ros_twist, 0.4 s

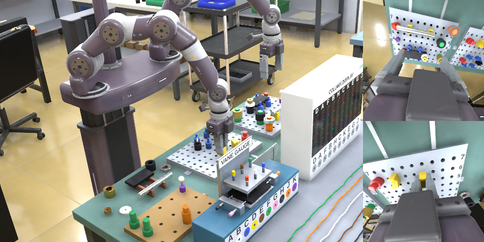R 432 52 60, 0 0 -100, 1 -100 0, 16. L 403 424 215, 0 0 -100, 0 -100 0, 94. Base. Camera 1320 -1019 892, -63 63 -46, 74 67 -10

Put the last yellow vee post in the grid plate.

right_twist: {linear: {x: 0.003, y: 0.000, z: -0.017}, angular: {x: 0.00, y: 0.00, z: 0.00}}
right_gripper: {position: 0.000}
left_twist: {linear: {x: 0.000, y: 0.000, z: 0.000}, angular: {x: 0.00, y: 0.00, z: 0.00}}
left_gripper: {position: 0.094}
cmd_vel: {linear: {x: 0.000, y: 0.000}, angular: {z: 0.000}}
